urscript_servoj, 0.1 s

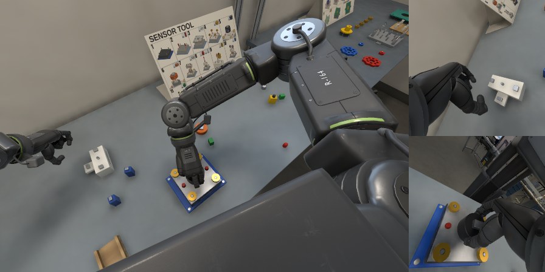R joints 91 29 -116 114 121 -70 -103, 300 -74 85, -1 0 -100, -99 11 1, 51, tips 12 7 105, 20 70 105, 5 71 105, -9 35 47, -18 35 43. L joints 107 70 -125 118 62 -38 38, 491 257 131, 0 0 -100, -92 40 0, 20, tips 14 -17 90, 14 -62 92, 5 -36 62, -8 -34 55, -18 -32 50. Torso joints 747. Base. Head -23 57. Camera 118 -26 584, 50 -21 -84, -39 -92 0
servoj([1.5941, 0.5071, -2.0187, 1.9847, 2.1077, -1.2240, -1.7954]) # right
rq_move(94) # right
set_thumb([0.012, 0.007, 0.105]) # right
set_index([0.020, 0.070, 0.105]) # right
set_middle([0.005, 0.071, 0.105]) # right
set_ring([-0.009, 0.035, 0.047]) # right
set_little([-0.018, 0.035, 0.043]) # right
servoj([1.8657, 1.2149, -2.1816, 2.0655, 1.0900, -0.6655, 0.6710]) # left
rq_move(193) # left
set_thumb([0.014, -0.017, 0.090]) # left
set_index([0.014, -0.062, 0.092]) # left
set_middle([0.005, -0.036, 0.062]) # left
set_ring([-0.008, -0.034, 0.055]) # left
set_little([-0.018, -0.032, 0.050]) # left
set_torso([0.747])
set_base([0.000, 0.000, 0.0000])
set_head([-0.3987, 0.9983])

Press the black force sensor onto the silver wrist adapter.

servoj([1.5865, 0.5049, -2.0218, 1.9806, 2.1011, -1.2194, -1.7971]) # right
rq_move(141) # right
set_thumb([0.014, 0.033, 0.100]) # right
set_index([0.019, 0.057, 0.104]) # right
set_middle([0.005, 0.057, 0.103]) # right
rq_move(191) # left
set_thumb([0.014, -0.016, 0.091]) # left
set_index([0.015, -0.062, 0.091]) # left
set_ring([-0.009, -0.034, 0.055]) # left
set_little([-0.017, -0.032, 0.049]) # left
set_base([0.000, 0.000, -0.0003])
